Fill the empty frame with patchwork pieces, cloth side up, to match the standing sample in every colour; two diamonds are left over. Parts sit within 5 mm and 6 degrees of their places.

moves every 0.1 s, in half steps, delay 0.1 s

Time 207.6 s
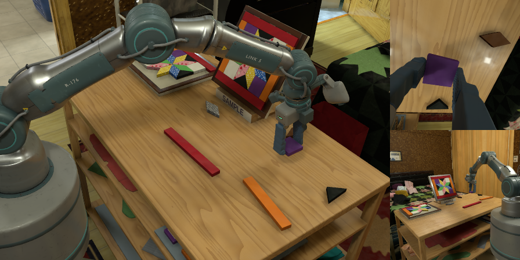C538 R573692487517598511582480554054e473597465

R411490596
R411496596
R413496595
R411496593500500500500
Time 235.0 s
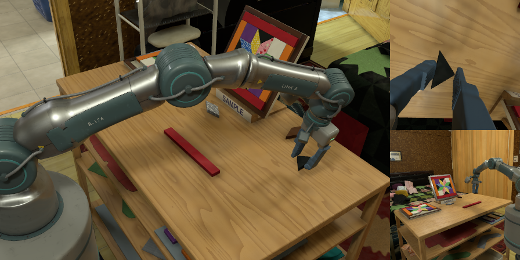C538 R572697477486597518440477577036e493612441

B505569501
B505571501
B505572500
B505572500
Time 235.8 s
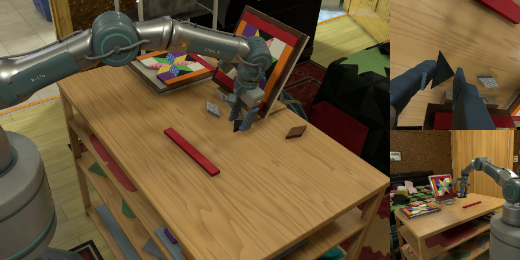C538 R531697520486597518440477577036e452612483

B504556501
B504550500
B503543500
B503535500
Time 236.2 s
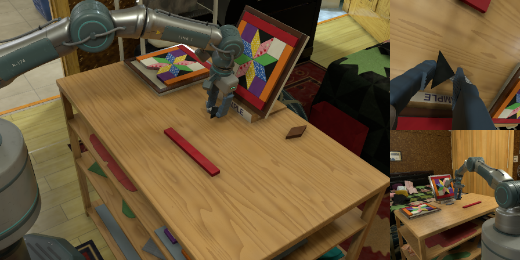C538 R514697536486597518440478576036e435612500

B502527500
B501519500
B500510500
hold
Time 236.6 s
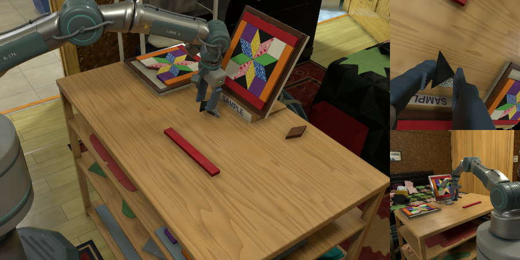C538 R507697544486597517440478576036e427612509

hold
hold
hold
R496492501
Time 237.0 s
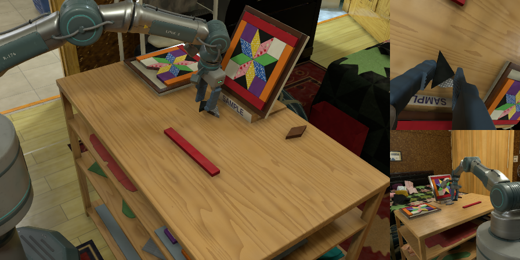C538 R507697544486597518440477576036e426612509

R497490500
R494482502500502500500
R489478509500508500500
R478482533500522500500
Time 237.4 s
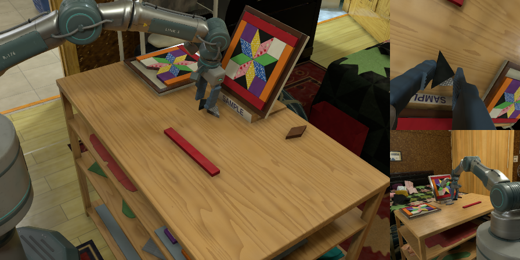C538 R507695544486597518441477577036e426611509

R465490554500538500500
R455494576500552500500
R447494586502562499500
R444496591500566497500
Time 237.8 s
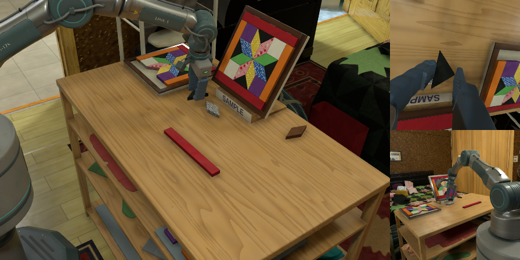C538 R499694557492597521467477592036e420602513

R443496592499566498500
R443498592500566500500
R444500591502566499500
R444502591502566499500
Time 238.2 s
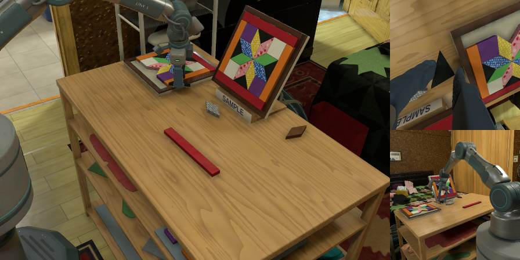C538 R488694577503597522514478596036e410591522

R444506594500566500500
R444514594500568500500
R444518591500566500500
R448518583500560500500
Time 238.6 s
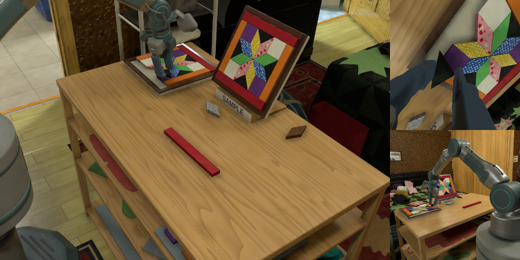C538 R476696596514597518558477578036e401588533

R455514571500552500500
R470508548502536499500
R483502526502520499500
R494498508500508500500
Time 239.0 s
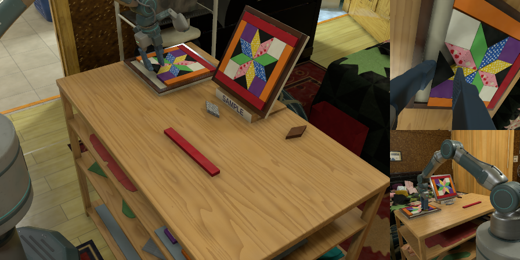C538 R469700610520597513580476556036e395591543

R496498501
hold
hold
R498498501
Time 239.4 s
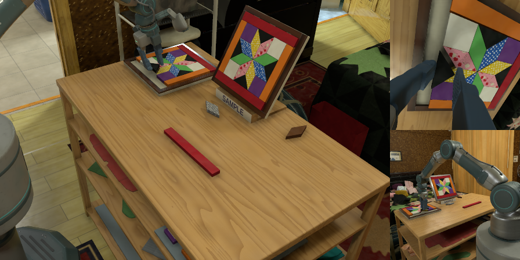C538 R468700610520597513581477554036e395591544

R498498504
R495502507
R492506507503500500500
R495510504
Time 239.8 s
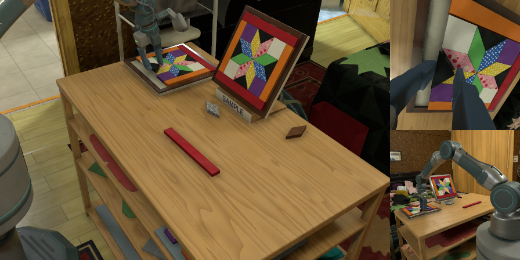C538 R468700612519597513581477554036e395592545

R497512500
R499512498
R500510500
R500504500
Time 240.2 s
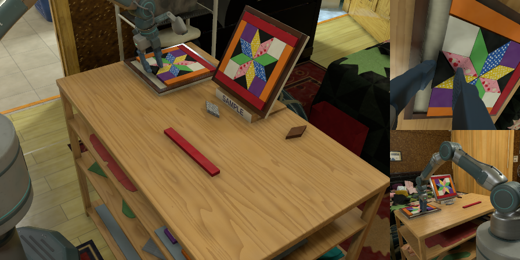C538 R467703612519597514581476554036e395593545

R501500502
hold
R500498500
hold
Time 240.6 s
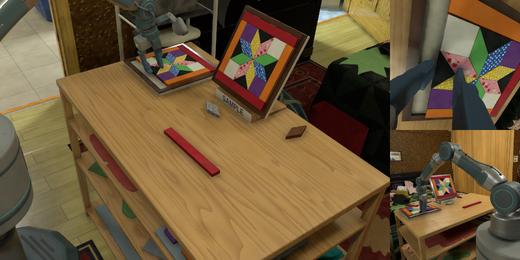C538 R468704612519597514581476554036e396594546

R499498498500500500510
R499498498500500500506
hold
hold
hold
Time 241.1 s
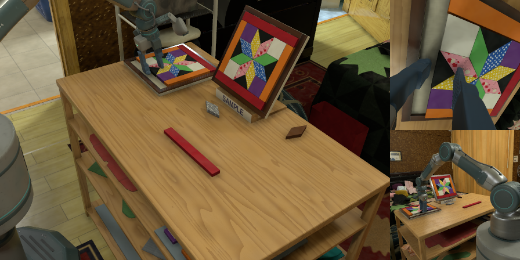C538 R468704612519597514581476554042e396594546

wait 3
R499490498
R499482498
R499464493
R503450482500500500495
